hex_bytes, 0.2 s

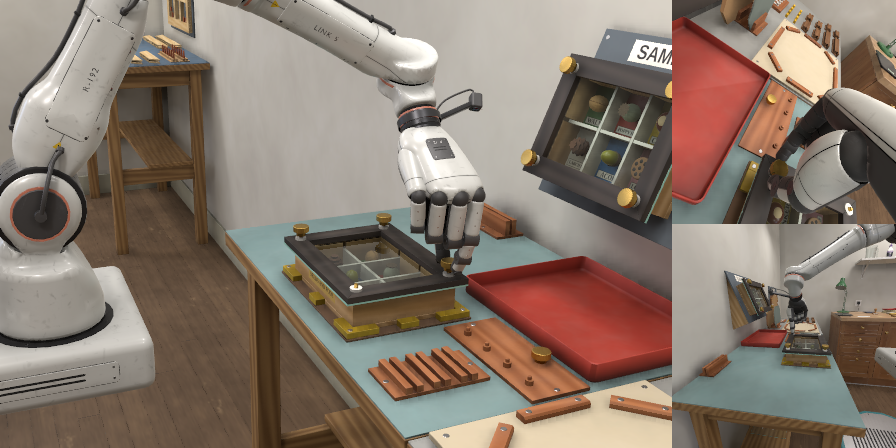R 176 459 1159, 2 100 3, 32 2 -95, 8, tips 19 46 176, 23 87 178, 9 64 89, -14 61 80, -31 60 72. Base. Camera 555, 0 33 94, 100 -1 0

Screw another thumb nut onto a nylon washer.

7FD80480D7FC7F5CE1FFF80981980080B7EF800800800800800800800800800800800800800
